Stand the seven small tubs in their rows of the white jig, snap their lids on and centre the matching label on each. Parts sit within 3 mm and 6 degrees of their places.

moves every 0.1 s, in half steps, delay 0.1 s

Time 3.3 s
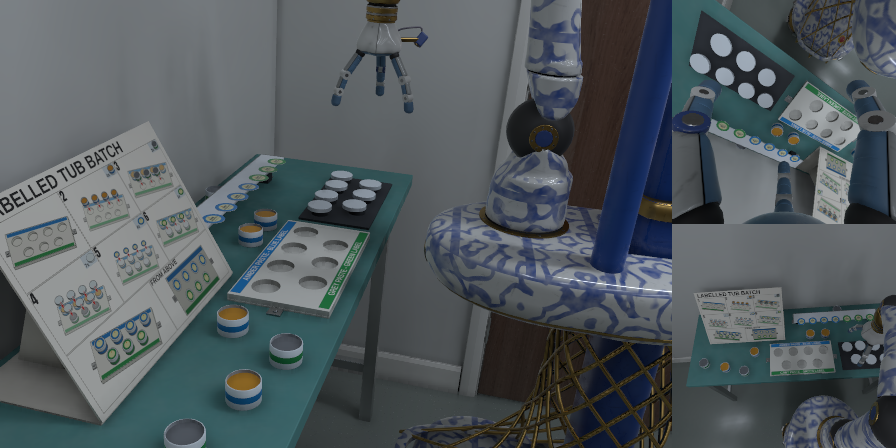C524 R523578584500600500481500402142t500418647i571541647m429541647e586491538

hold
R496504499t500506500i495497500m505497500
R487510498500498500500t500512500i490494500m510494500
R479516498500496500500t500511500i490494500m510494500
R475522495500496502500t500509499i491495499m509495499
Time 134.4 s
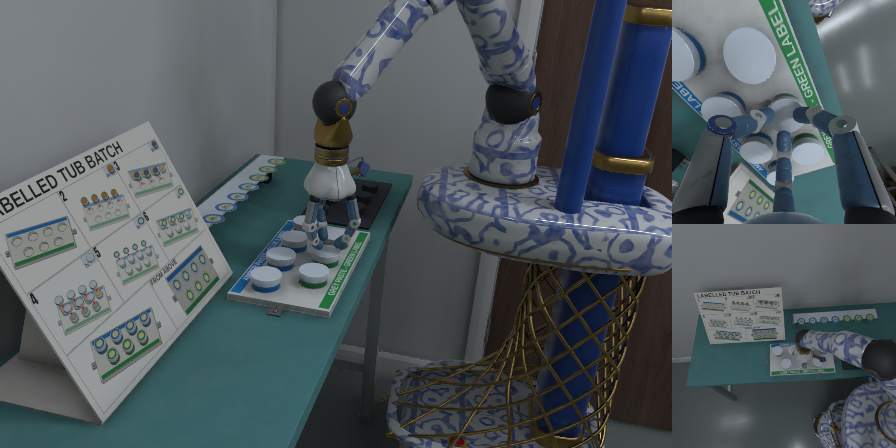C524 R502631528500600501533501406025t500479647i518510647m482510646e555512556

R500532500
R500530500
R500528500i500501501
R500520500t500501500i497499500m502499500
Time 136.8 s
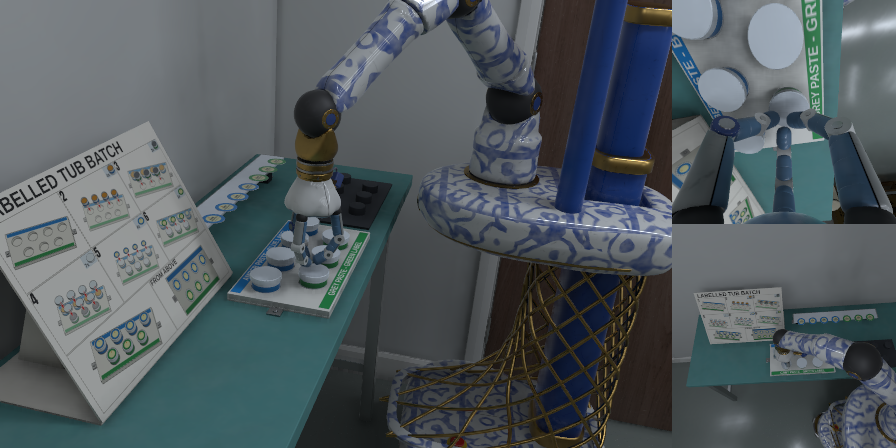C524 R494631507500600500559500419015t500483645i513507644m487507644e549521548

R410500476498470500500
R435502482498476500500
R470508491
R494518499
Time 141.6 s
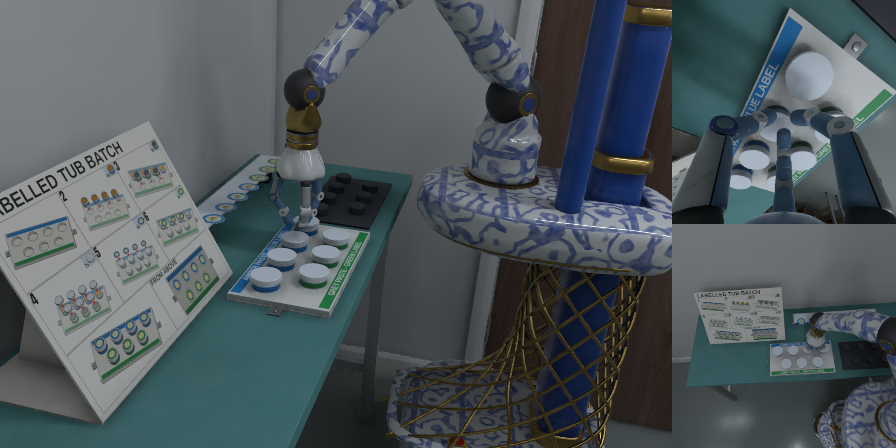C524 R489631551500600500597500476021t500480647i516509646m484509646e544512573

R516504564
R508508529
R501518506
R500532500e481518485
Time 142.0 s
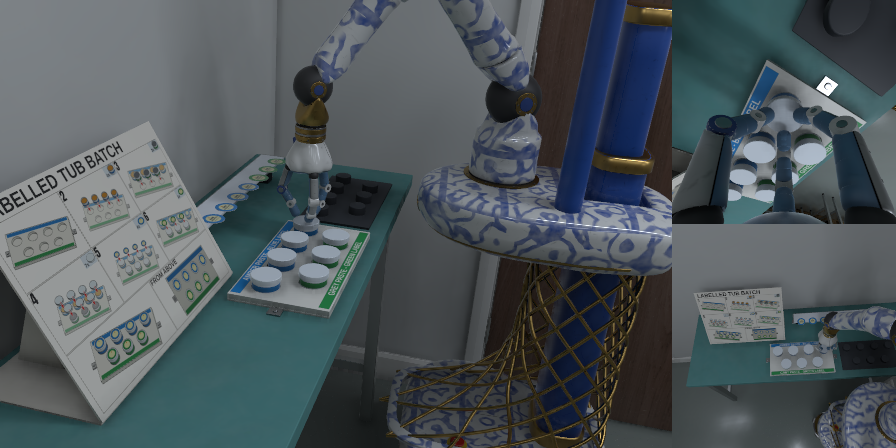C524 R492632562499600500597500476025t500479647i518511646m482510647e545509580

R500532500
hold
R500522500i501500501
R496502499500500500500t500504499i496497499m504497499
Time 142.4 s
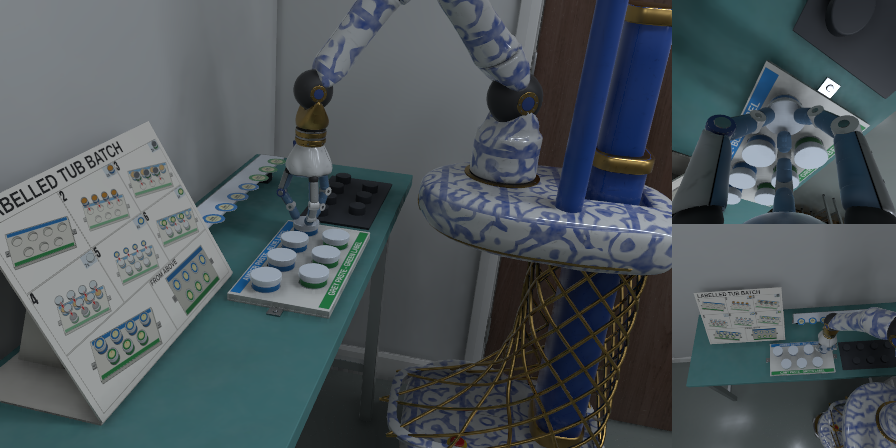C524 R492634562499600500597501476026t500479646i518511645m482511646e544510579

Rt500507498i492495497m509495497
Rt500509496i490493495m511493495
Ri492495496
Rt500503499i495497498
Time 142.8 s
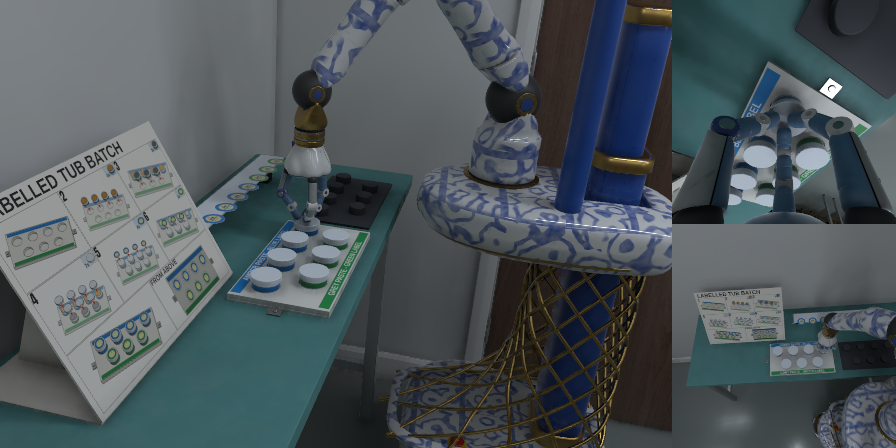C524 R491634561499600500597501476007t500487643i510506642m491505642e544510579

R500492500t500491504i509506505m490506505
R500474500
R502462500i509505504
R502462502
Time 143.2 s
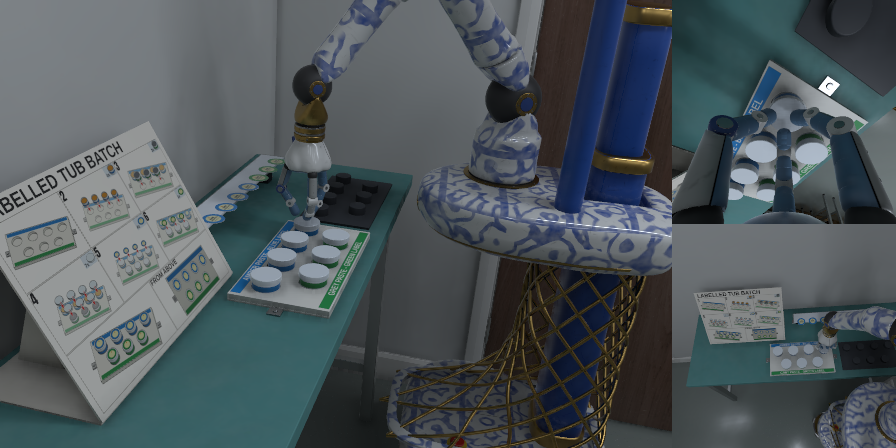C524 R491630561499600500597501476021t500480646i516509646m485509646e545509579

R500472502m498501500
hold
hold
hold
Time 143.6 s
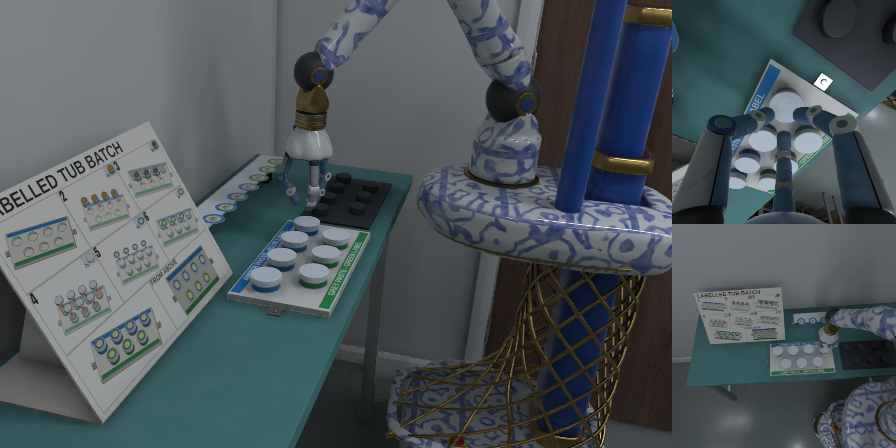C524 R491626562499600500597501476026t500479647i518510646m482511646e549506580

hold
R500498500
B498503500
B495508500
B491514500
B488519500
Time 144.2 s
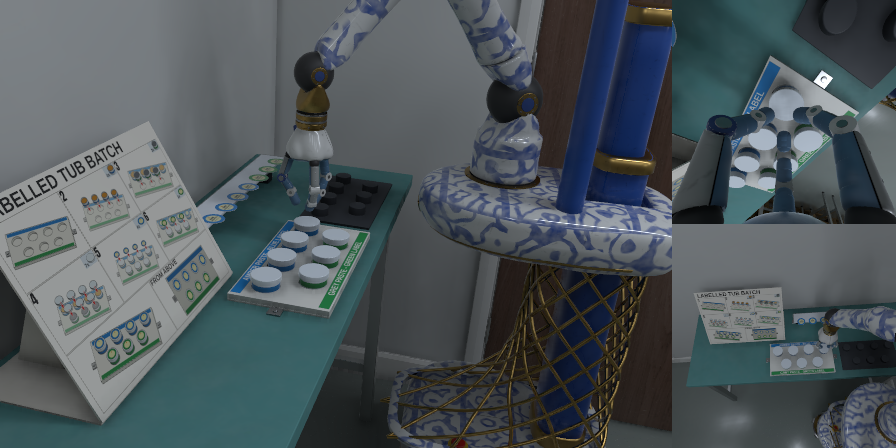C524 R492625560499600499597501476026t500479647i518510646m482511646e549506579

B485523500
B482528500
B479532500
B478534500
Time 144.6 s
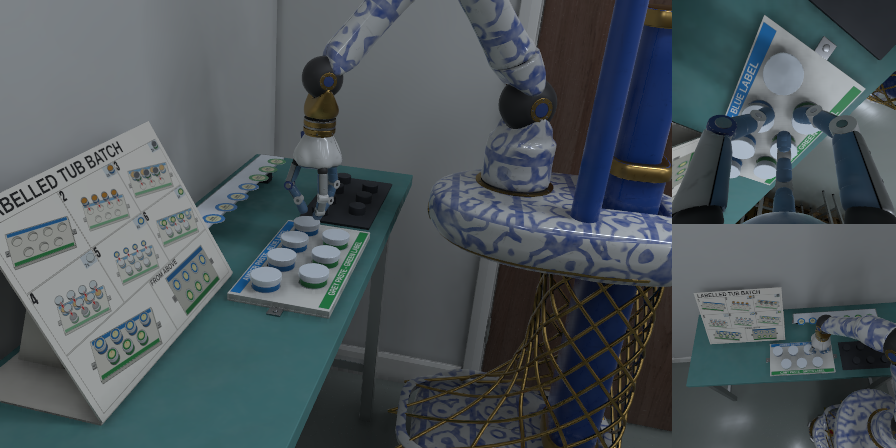C524 R497625549499600499597501476026t500479647i518510646m482511646e554506567

R500500500 B478534500
B478534500
B478534501
B480532501
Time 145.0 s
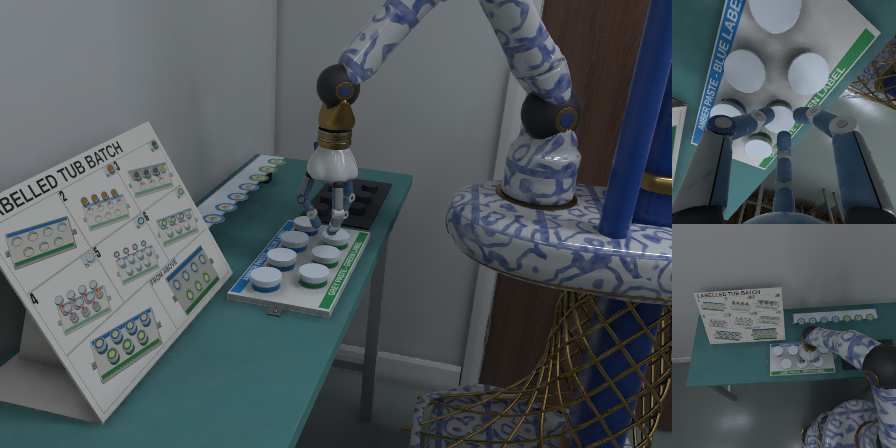C524 R504625532499600500597501476026t500479647i518510646m482511646e561506551

B482529500
B484525500
B487520500
B490514500
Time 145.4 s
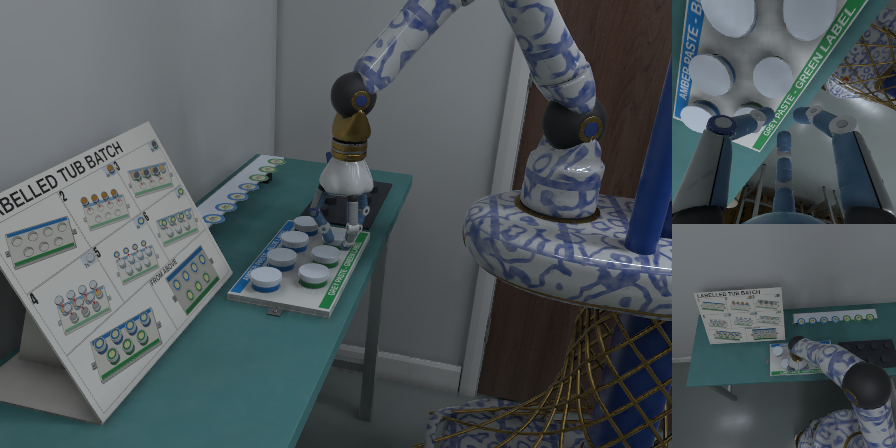C524 R510625518499600500597501476026t500479647i518510646m482511646e567506536

B494508500
hold
hold
hold
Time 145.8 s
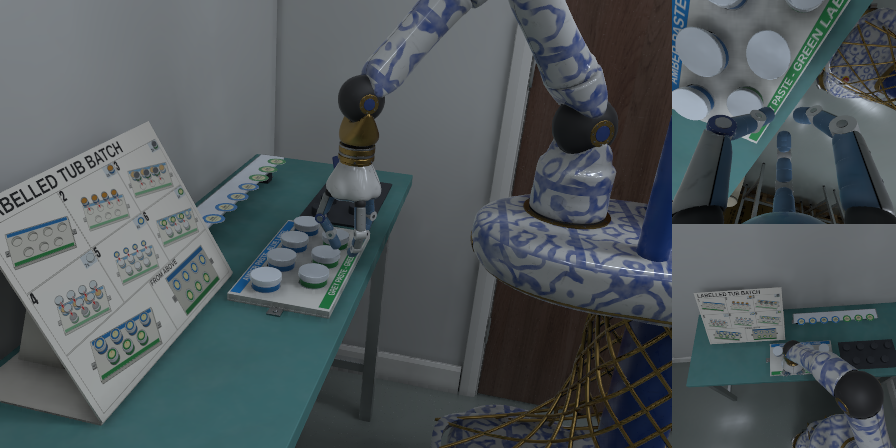C524 R512625513499600500597501476026t500479647i518510646m482511646e569506532

hold
hold
hold
R483500509502500510500t500501500
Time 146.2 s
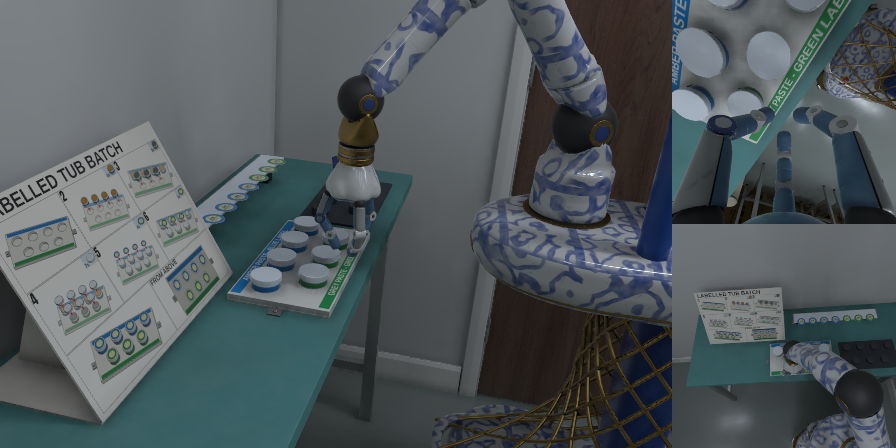C524 R512625513499600500597501476026t500479647i518510646m482511646e569506532

R465500521506500521500t500505498i495497498m505497498
R449502532507500527500t500502500i499499500m502499500
R436502539508500529500t500504498i495497498m505497498
R429502544508500533500t500508497i490495496m510494496
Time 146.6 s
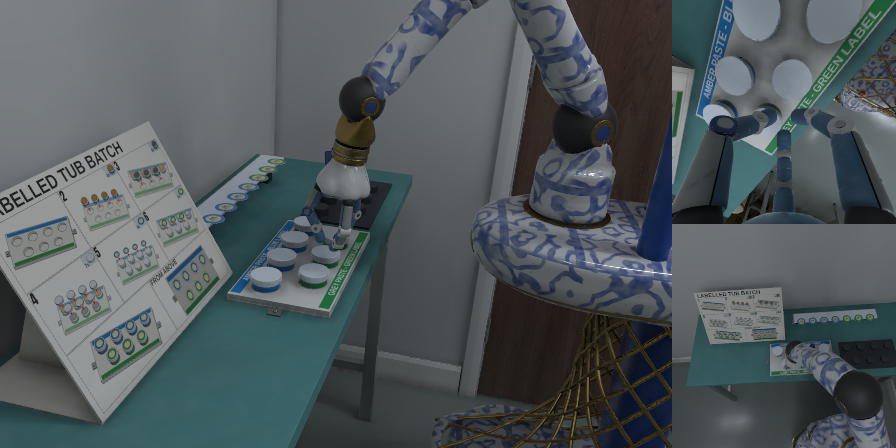C524 R502626519484599504596517477020t500482646i516509646m484509646e569506531

R429502544509500537500t500499501i501501501m499501501
R431504542509500539500t500496502
R429506542509500539500
R427504542509500539500
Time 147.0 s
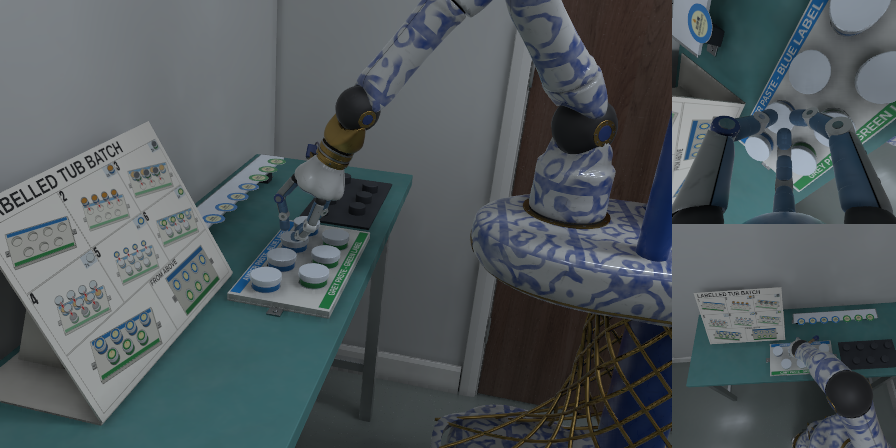C524 R486626528458590510588543479018t500482646i515509646m485509646e567508528

R427504544509502539500
R431504542509502537500
R434504539509500535500e474558438
R447502532508500531500e477556445
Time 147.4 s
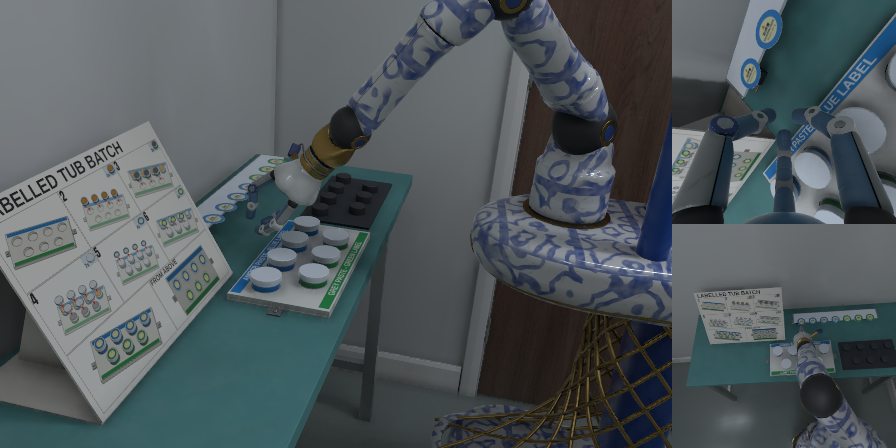C524 R470627538436576515573565482022t500481647i516509646m484510646e563517515

R464502523507500525500
R482500512505500515500
hold
hold
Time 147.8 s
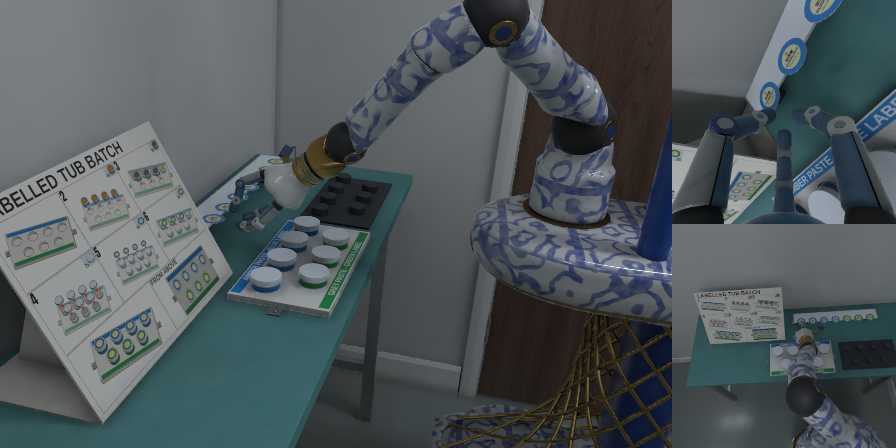C524 R462627542426565518563576485022t500481647i516509646m484510646e559526507

R500500498500500502500
hold
R498502500
R481512506501500506500
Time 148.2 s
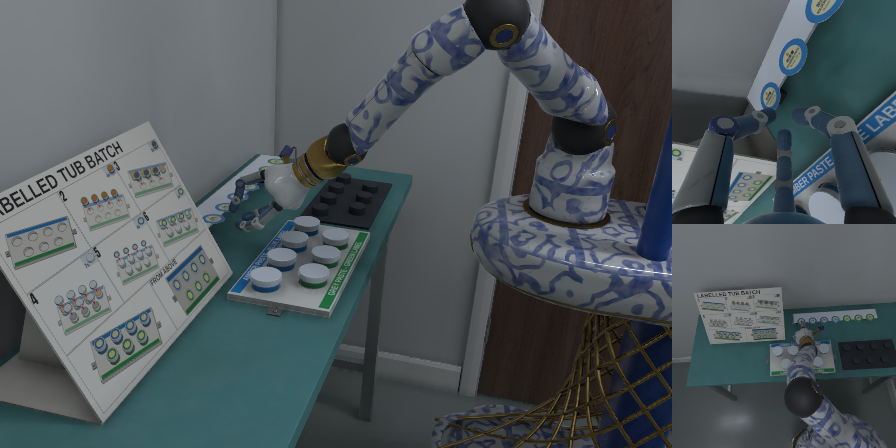C524 R462627542426564518562577485022t500481647i516509646m484510646e559527505

R461522509502500512500t500503500i498499500m502498500
R457518510504500509500t500505500i496498500m504497500
R467508508501500506500t500505500
R482500503t500505500i496497500m504497500
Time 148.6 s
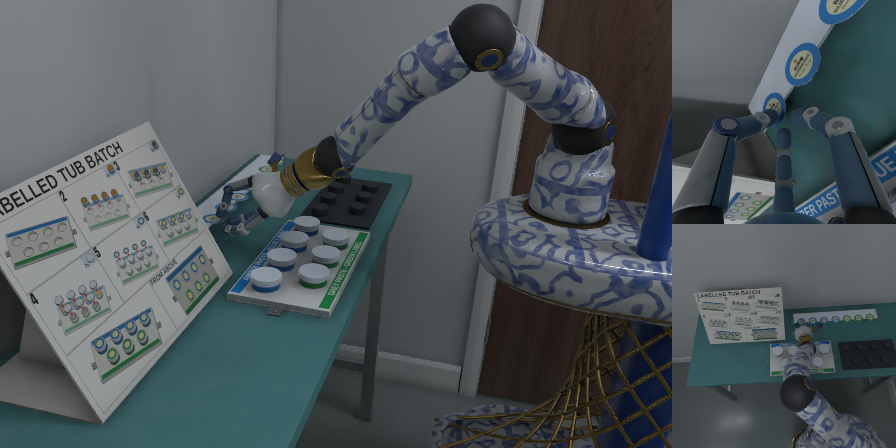C524 R455630544422560519558580486016t500485647i514508647m486508647e555534503

R492498501500500502500t500505500i496497500m504498500
R498496500t500505500i496497500m504498500
R498496502t500505500i495498500m505498500
R498496502t500501500i495497500m505497500
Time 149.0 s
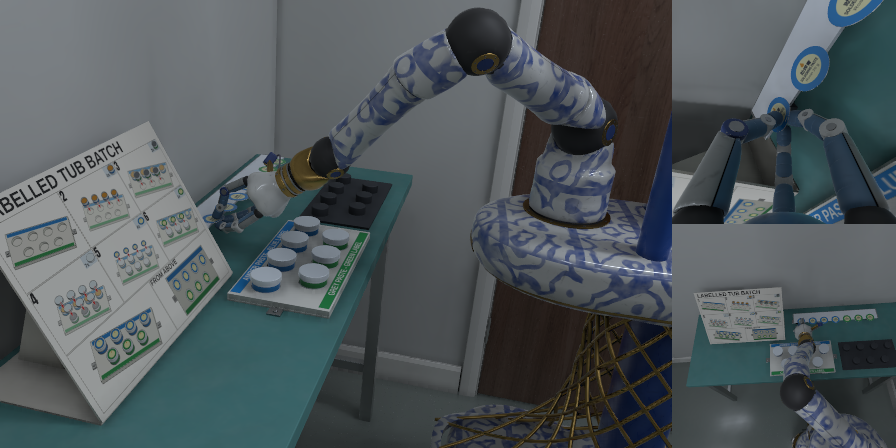C524 R453630544421559519557581486005t500490647i510505647m490506647e553536504

R498496500i495497500m505497500
R498496500t500507496i492495495m508495495
R500492500t500520488i479488483m520488483
R500482500t500529480i468481468m531481469
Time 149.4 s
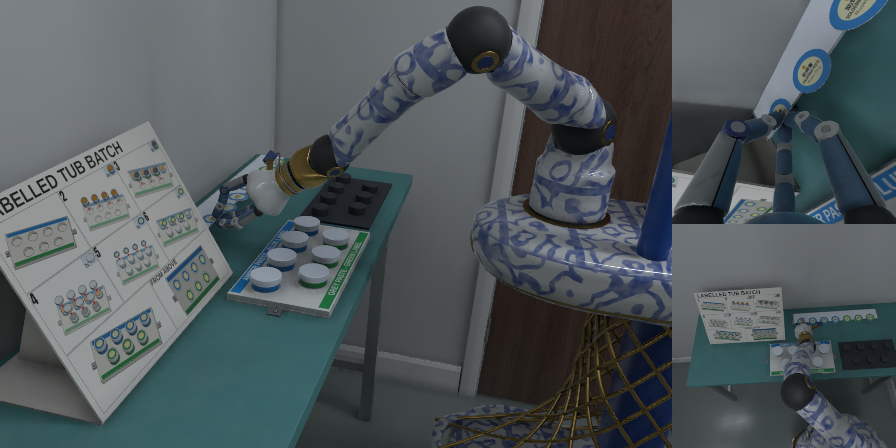C524 R453629544421559519557581486000t500492646i506505647m494505647e554536504

R502470500t500529478i467480465m533480465
R506458499t500528479i467479466m533479466
R508446499
R516444497
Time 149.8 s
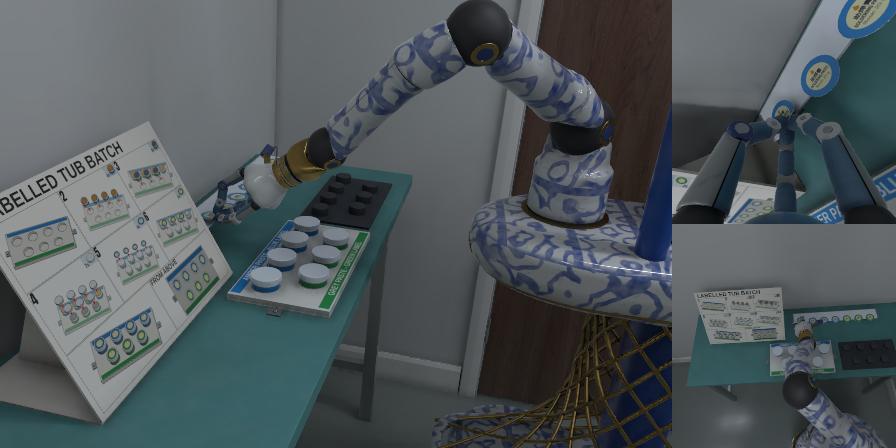C524 R452624545421559519557581486000t500497644i505507646m495507646e554533505

R510466498t500524481
R504482499
R502492500
hold
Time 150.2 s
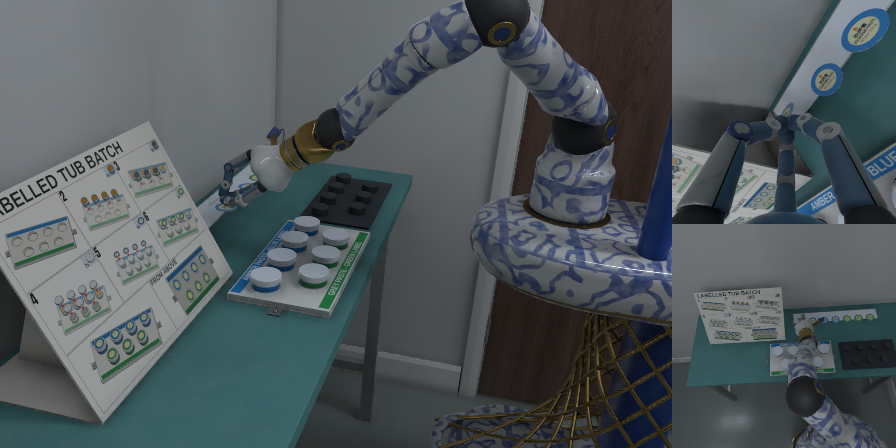C524 R454617544421559519557581486000t500497644i505507646m495507646e559526506

hold
R517506458500500498500
R533512414499500494500
R540512397498500488500
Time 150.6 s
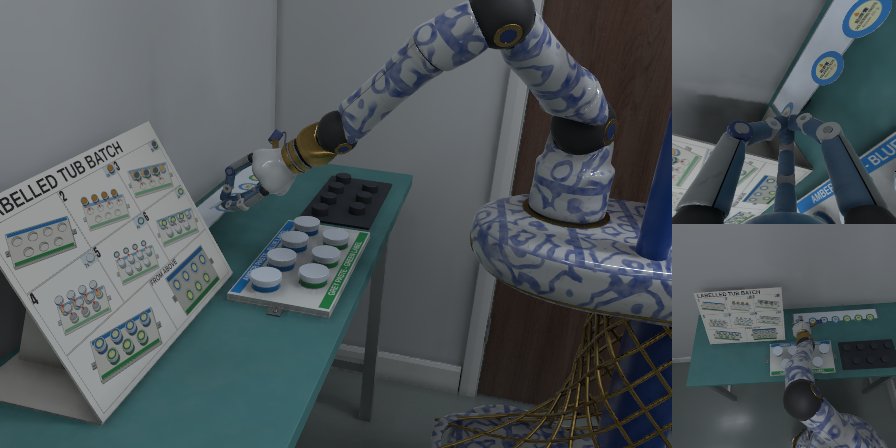C524 R457618538422560519558580486000t500497644i505507646m495507646e561526504

R538512401497500484500
R538512401497500482500
R541514403496500480500
R546520418494500481500
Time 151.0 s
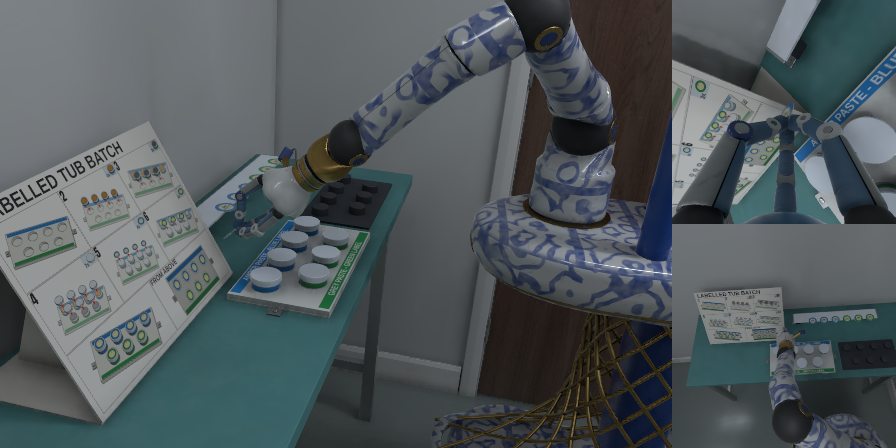C524 R466622515429569517567573484000t500497644i505507646m495507646e570525495

R550526440494500481500
R546526463497500482500
R535524483497500482500
R519514494494500477500
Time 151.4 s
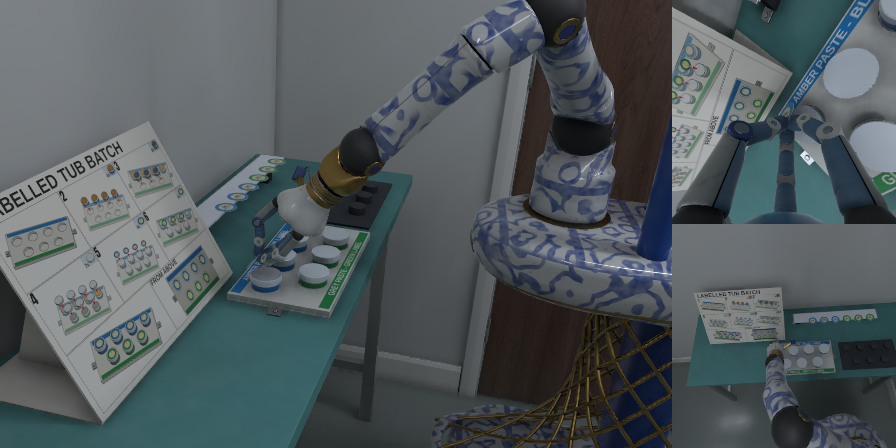C524 R476627503440578515576562482000t500497644i505507646m495507646e575523493

R506504499492500471500e459478565
R496500503492500467500
R496500501491500465500
R494498503489500465500
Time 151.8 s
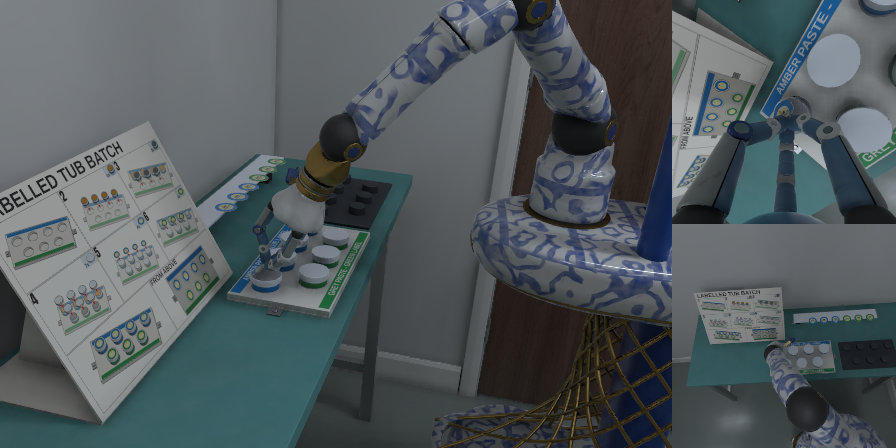C524 R478630503458590511588543478000t500497644i505507646m495507646e567520505

R496500503489498465500
R496502503491498465500
R496504503492500467500
R496504503491500473500
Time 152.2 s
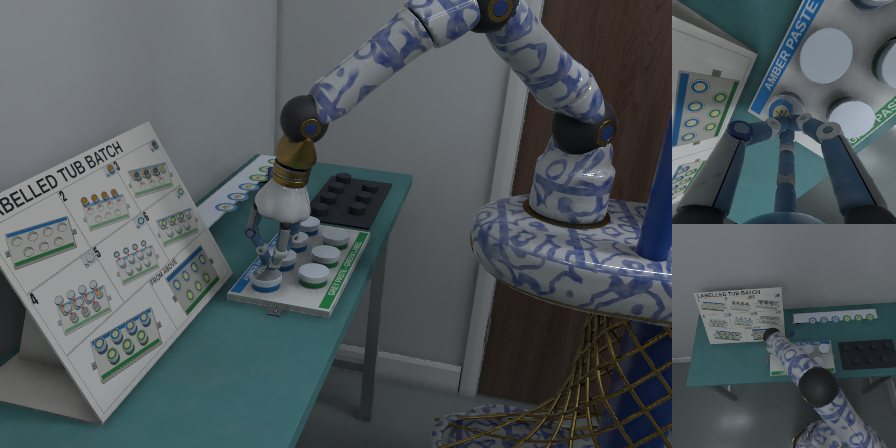C524 R479630503483598505596518477000t500498644i505507646m495507646e557522516

R496504503492500477500
R498502502495500487500
R498500500
hold
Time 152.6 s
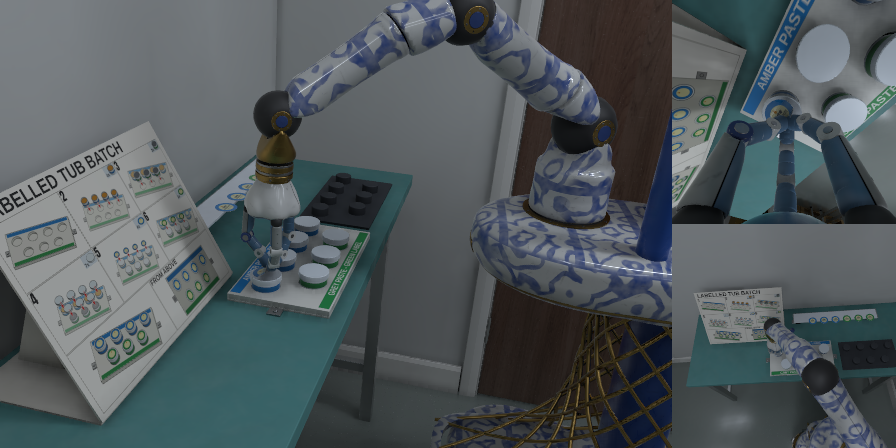C524 R479631503496600501597504476000t500498644i505507646m495507646e550528520

hold
hold
hold
hold
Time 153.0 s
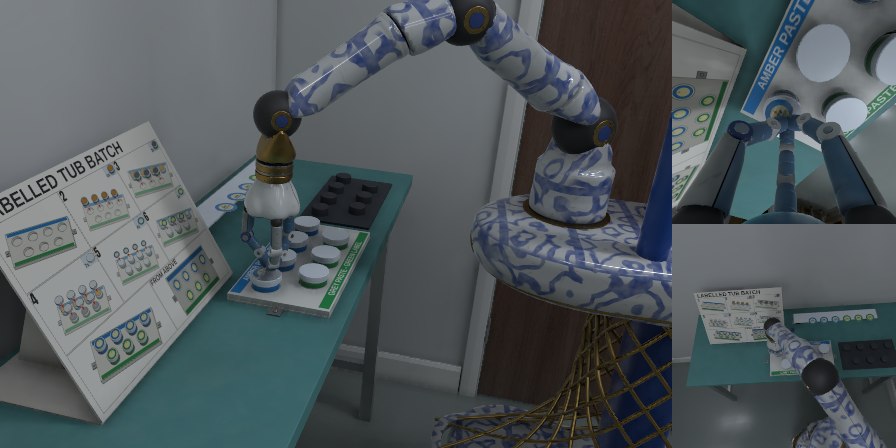C524 R479631503496600501597504476000t500498644i505507646m495507646e550528520

R502500498
hold
R500500500
hold
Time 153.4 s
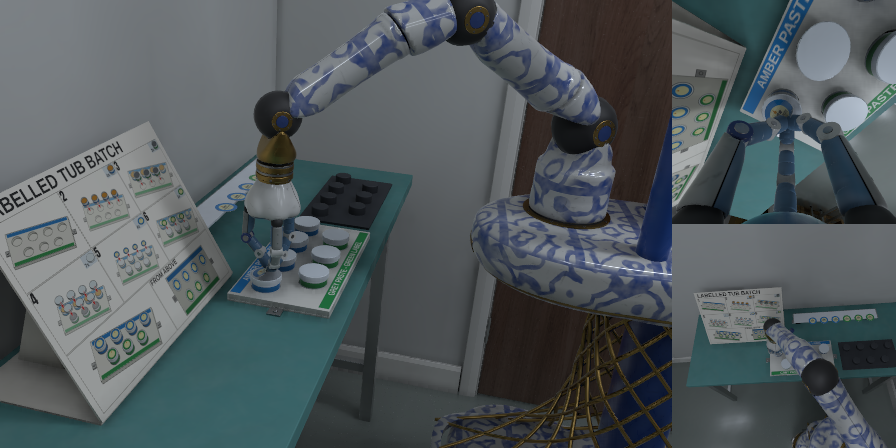C524 R479631503496600501597504476000t500498644i505507646m495507646e550528520

hold
R500504502498500488500
R498508502496502476500
R496510501493502473500
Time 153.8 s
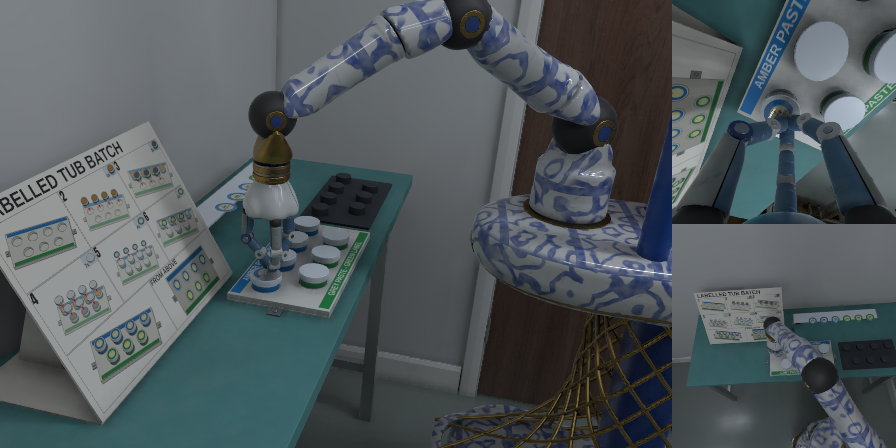C524 R479632503503600500597497476000t500498644i505507646m495507646e549530521

R496510501493500475500
R496512503493500475500
R496512503493500475500
R498508502495500485500
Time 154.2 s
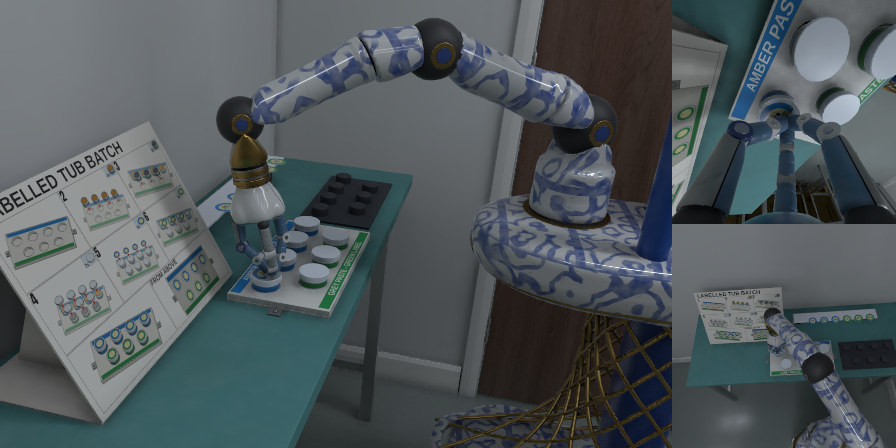C524 R479634503522597495594477476000t500498643i505507646m495507646e540543524

hold
R500506500
hold
hold
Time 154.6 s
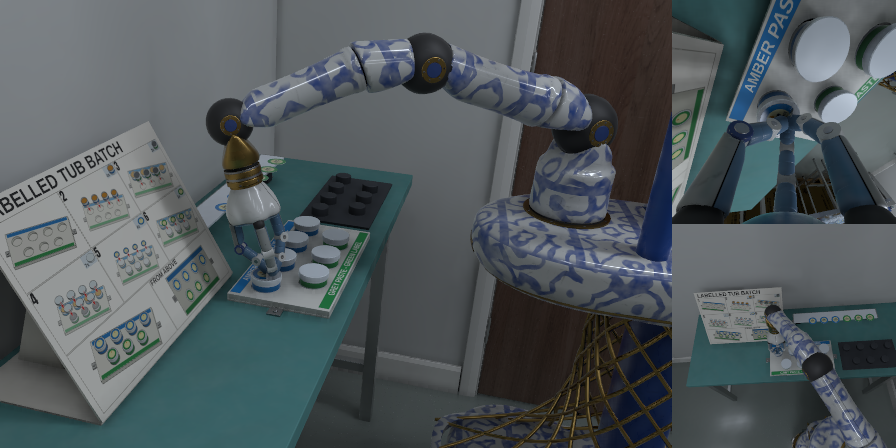C524 R479634503526596493593473477000t500498643i505507646m495507646e538549525

Rt500523483i468477467
R500508500t500514490i476482478m524482478
R502508500t500495499i496494493m504494493
R504508499t500482503i512503500m488503500
R504508499t500480504i514504501m486504501
R504506499t500478506m484505502
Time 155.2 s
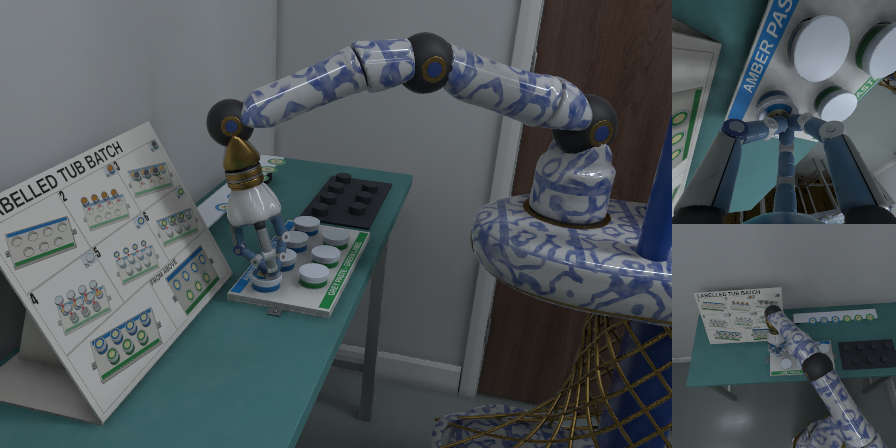C524 R479634503527596493593472477000t500495641i507507644m494507644e538549525

R504504497t500477507i510503503m484505503
R503504495t500476508i508502502m484505503
R505504495t500475509i506502502m484505504
R505504495t500475509i501500500m484506503
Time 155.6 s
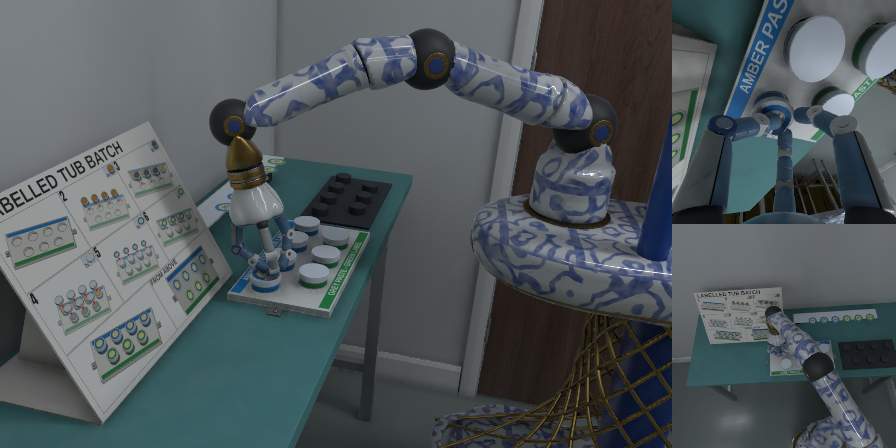C524 R480634503526596493593473476018t500487641i519511647m487509644e538547525

R505504495t500481507i498500499m491504502
R503508495t500496503i492496497m510496497
R503508495t500506499i484491493m522489492
R507504495t500515494i476486486m530484484
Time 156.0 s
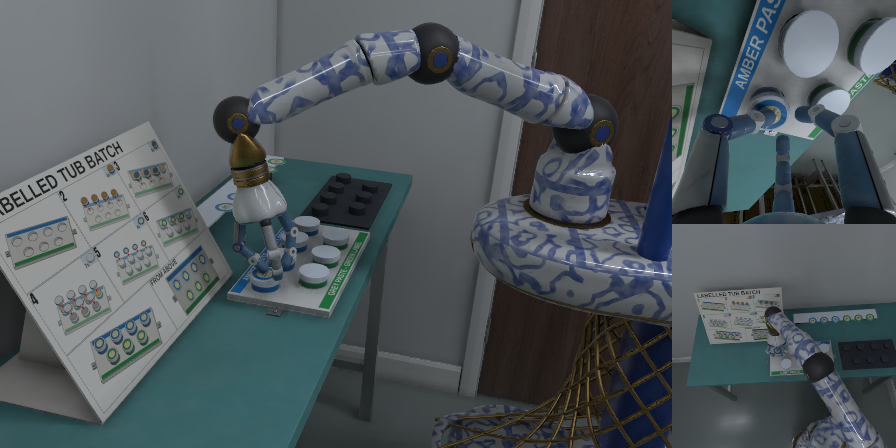C524 R481633503526596493593473476029t500481643i519511646m477512647e539545525

R509498496t500515493i479488486m524487485
R508488499t500490505i513508506m488508506
R506480499
R506476499m487509507
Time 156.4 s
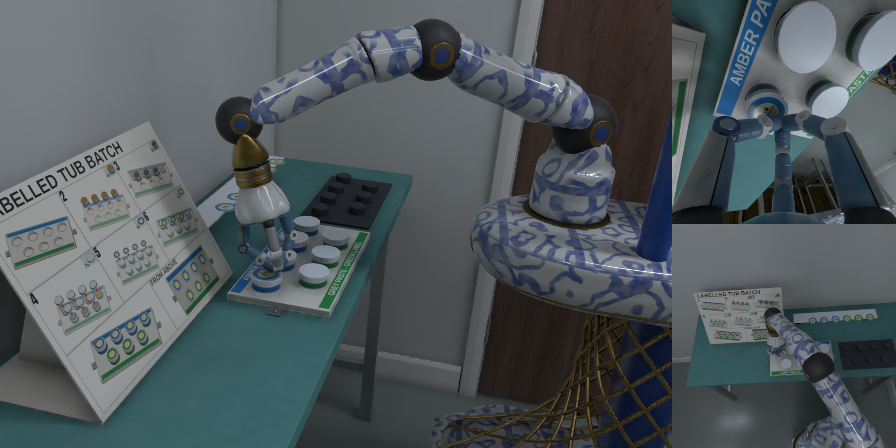C524 R483632502526596493593473476000t500489642i507502640m494502640e540543525

R503480504
R500482508i502501501
R495486517
R493490526e497500505
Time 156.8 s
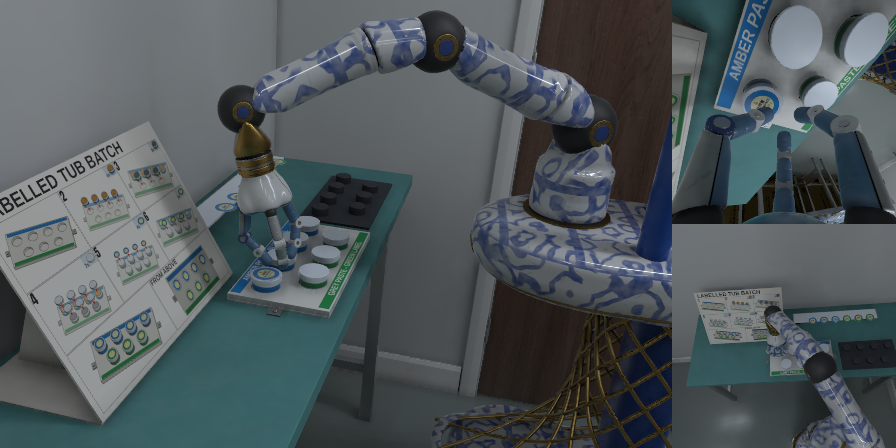C524 R483628503526596493593473476028t500478647i519511646m481511647e541540526

R490494532
R489498537t500503500i498499500m502498500
R488500543t500504498i496498498m504497498
R488500543t500510496i488493494m513493494
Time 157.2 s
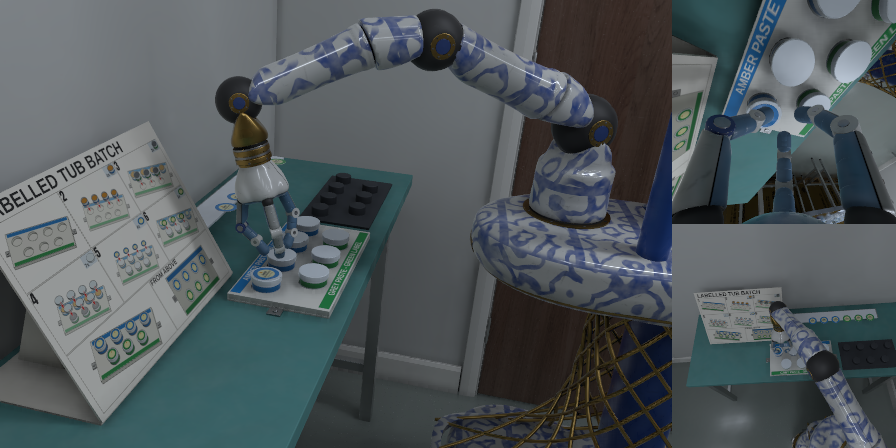C524 R481626509526596493593473477027t500478647i519511647m481511647e541540528

R490498543503500506500t500502499i498499499m503499499
R490498543505500513500t500505498i493496497m507496497
R490500543504498522500t500496502i505503503m494503503
R490500543507500525500t500496502
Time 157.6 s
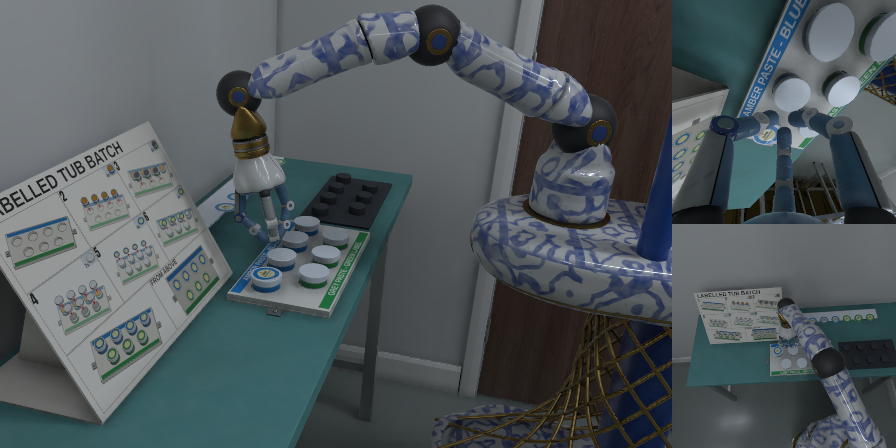C524 R478626519522597495594478476012t500485644i512507644m489507644e541538532

R492498542507500527500i505503503
R491498540508500531500
R490500543508500533500
R492500542508500533500e533456512
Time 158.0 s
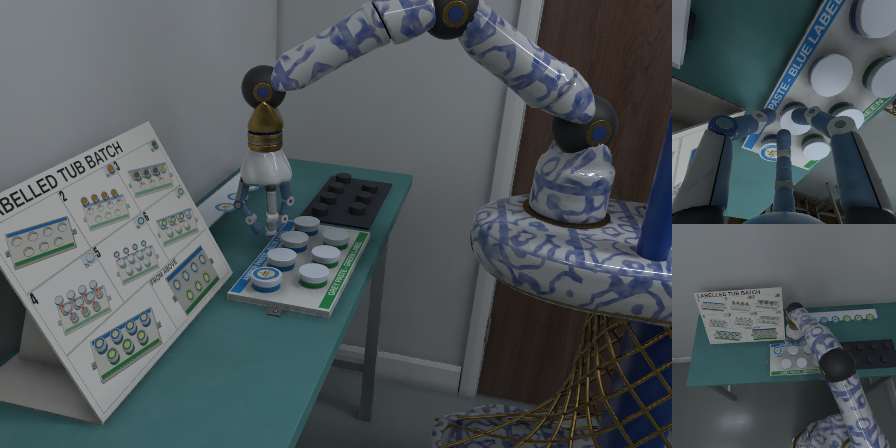C524 R475627529501600499597499476021t500481646i516509646m484509646e547526534

R492500542509500535500e532458516
R492500542511500537500e531464514
R491500540511500535500e527472511
R491500540509500535500e523478502
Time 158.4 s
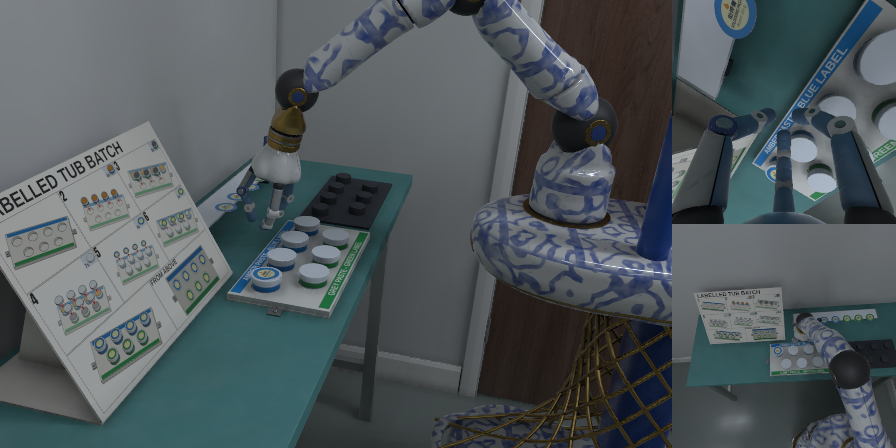C524 R472627539475597506594526477022t500481646i516509646m484509646e554518537

R491502540509500535500
R491504538509500535500
R491502536508500533500
R493502536508500531500
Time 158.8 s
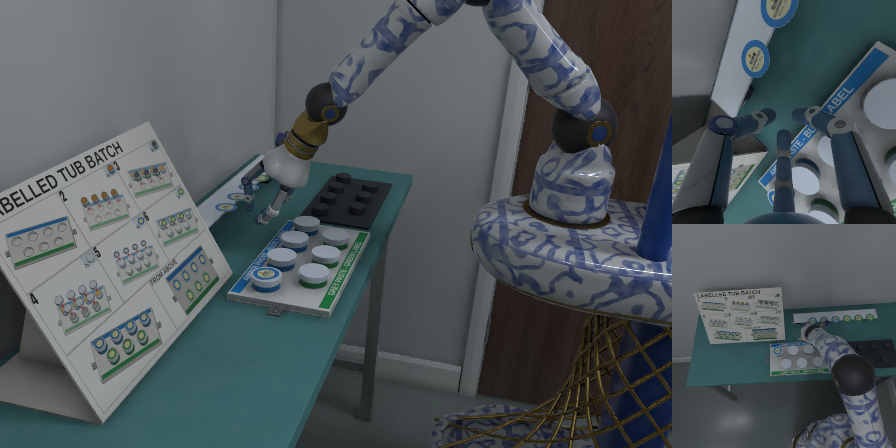C524 R470627548451586512584551479022t500481646i516509646m484509646e558514536

R494502532508500531500
R493502526508500529500
R495502519507502525500
R497504515506502521500
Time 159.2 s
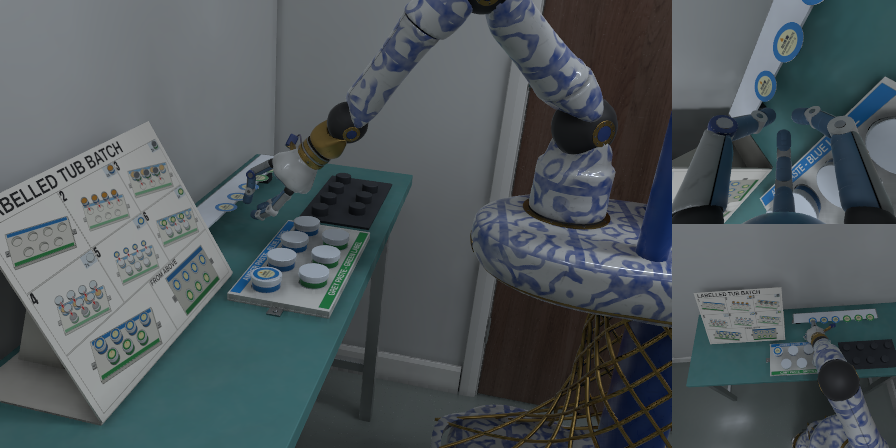C524 R467627555433572516570569483022t500481646i516509646m484509646e557517526

R498502509505500513500
hold
hold
hold
